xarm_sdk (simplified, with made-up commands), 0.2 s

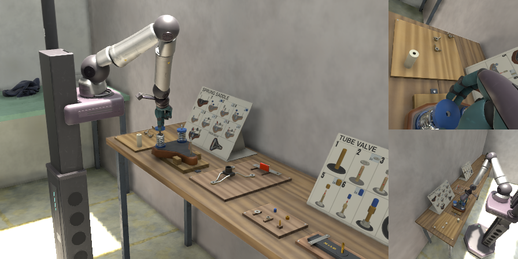R 391 66 151, -1 3 -100, 56 83 2, 42, tips 15 13 124, 24 70 126, 6 70 125, -10 41 58, -22 41 53. Base. Camera -670 -1841 867, 52 79 -32, 83 -55 -1
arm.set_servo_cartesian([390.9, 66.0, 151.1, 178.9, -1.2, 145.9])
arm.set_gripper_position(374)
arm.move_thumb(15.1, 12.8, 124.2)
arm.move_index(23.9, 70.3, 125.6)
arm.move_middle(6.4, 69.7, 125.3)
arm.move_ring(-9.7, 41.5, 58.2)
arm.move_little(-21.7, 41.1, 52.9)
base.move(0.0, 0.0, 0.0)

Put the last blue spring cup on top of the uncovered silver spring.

arm.set_servo_cartesian([390.4, 65.6, 143.6, 179.0, -1.7, 145.9])
arm.set_gripper_position(245)
arm.move_thumb(15.3, 20.6, 123.6)
arm.move_index(22.9, 67.4, 124.5)
arm.move_middle(6.4, 66.7, 124.2)
arm.move_ring(-9.7, 40.9, 58.8)
arm.move_little(-21.4, 41.1, 52.9)
base.move(0.2, -0.1, 0.0)
